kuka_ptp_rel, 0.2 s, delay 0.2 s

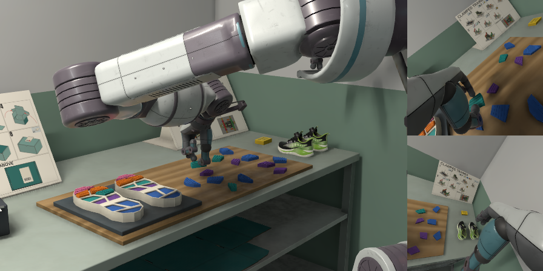R joints 72 48 -49 120 -130 96 -125, 651 -183 334, 0 0 -100, 100 0 0, 119, tips 21 -14 152, 30 130 154, 6 130 155. L joints 62 59 -74 119 29 -76 81, 610 259 67, 0 0 -100, -96 -27 0, 12, tips 24 -35 134, 26 -78 135, 9 -56 79. Torso joints 556. Base. Camera -872 719 539, 92 -30 -24, -31 -95 0

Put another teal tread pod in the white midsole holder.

R: PTP_REL {A1 -0.32, A2 0.06, A3 -0.12, A4 -0.09, A5 -0.05, A6 -0.22, A7 -0.02}
L: PTP_REL {A1 -1.62, A2 5.29, A3 0.28, A4 0.51, A5 0.35, A6 2.69, A7 1.67}
L: GRIP(0.0)
SET_torso({t1 1.3})
